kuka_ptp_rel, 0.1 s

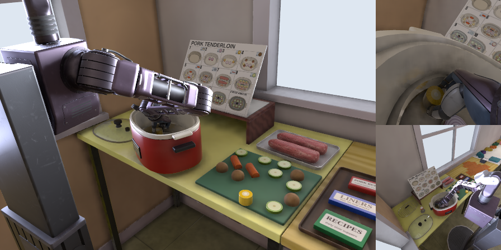R joints 60 27 -99 106 18 -64 104, 461 32 66, 0 28 -96, 100 0 0, 24, tips 12 14 104, 12 63 105, 5 38 53, -8 36 47, -18 35 43. Torso joints 802. Base. Camera -389 -758 628, 73 54 -43, 56 -82 -8

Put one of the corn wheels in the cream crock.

PTP_REL {A1 -0.04, A2 -0.01, A3 0.01, A4 -0.11, A5 -0.02, A6 0.09, A7 -0.03}
GRIP(25.4)
SET_thumb({thumb_x 0.0, thumb_y -3.3, thumb_z 0.1})
SET_index({index_x -0.1, index_y 3.0, index_z 0.0})
